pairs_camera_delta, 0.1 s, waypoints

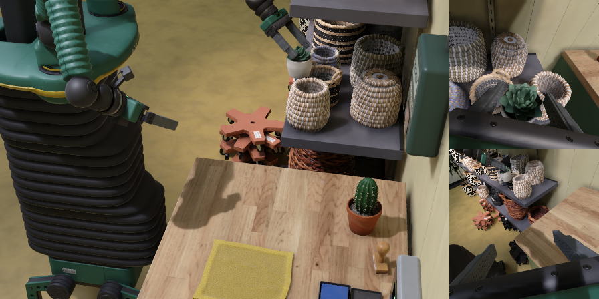R -173 -84 1670, 56 17 81, 72 38 -58, 110. L 247 -329 2151, 65 76 0, -56 48 -68, 77. Base. Camera 1154, 0 -82 -57

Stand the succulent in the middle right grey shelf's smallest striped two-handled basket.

R: position x=+0 y=-1 z=+1 rotation rx=-0.1 ry=+0.0 rz=-0.1 | L: position x=+34 y=-7 z=+9 rotation rx=-0.4 ry=+1.2 rz=+0.5 grip=-3 | base forward=+0 left=+0 turn_left=+0.0
